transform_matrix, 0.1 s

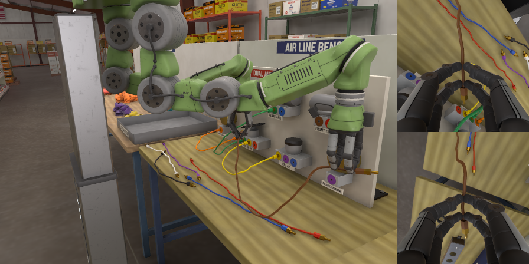R 403 -522 1064, 0 -1 -100, 93 37 0, 0, tips 19 -6 147, 18 8 148, -18 9 148, -18 -8 148. L 432 -39 1017, -1 -1 -100, -69 72 0, 1, tips 19 8 148, 18 -9 148, -18 -8 149, -18 10 149. Base. Camera -198 -974 1360, 42 86 -28, 89 -45 -4
right matrix: -0.371 0.929 0.003 0.403 0.929 0.371 -0.009 -0.522 -0.010 0.000 -1.000 1.064; gripper: 0.000; thumb: 0.019 -0.006 0.147; index: 0.018 0.008 0.148; middle: -0.018 0.009 0.148; ring: -0.018 -0.008 0.148
left matrix: -0.722 -0.692 -0.008 0.432 -0.692 0.722 -0.012 -0.039 0.014 -0.003 -1.000 1.017; gripper: 0.001; thumb: 0.019 0.008 0.148; index: 0.018 -0.009 0.148; middle: -0.018 -0.008 0.149; ring: -0.018 0.010 0.149
base: 0.000 0.000 0.000

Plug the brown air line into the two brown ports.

right matrix: -0.369 0.929 0.006 0.404 0.929 0.369 -0.005 -0.521 -0.007 0.004 -1.000 1.064; thumb: 0.019 0.013 0.137; index: 0.018 -0.019 0.132; middle: -0.018 -0.020 0.132; ring: -0.018 0.020 0.132
left matrix: -0.720 -0.694 -0.012 0.431 -0.694 0.720 -0.006 -0.039 0.013 0.005 -1.000 1.017; gripper: 0.000; thumb: 0.019 -0.014 0.136; index: 0.018 0.021 0.131; middle: -0.018 0.023 0.131; ring: -0.018 -0.021 0.132
